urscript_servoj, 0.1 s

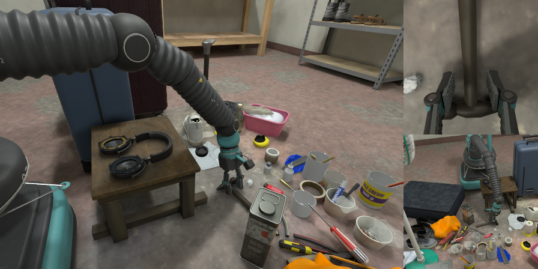R joints -11 85 54 -27 44 -70, 761 59 29, 6 -31 -95, -98 -18 0, 42. Torso joints 53. Camera 420 -386 585, 36 77 -53, 91 -40 3
servoj([-0.1893, 1.4770, 0.9479, -0.4730, 0.7765, -1.2140])
rq_move(144)
set_torso([0.053])

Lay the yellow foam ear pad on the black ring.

servoj([-0.2433, 1.5224, 0.8923, -0.6649, 0.8804, -1.0389])
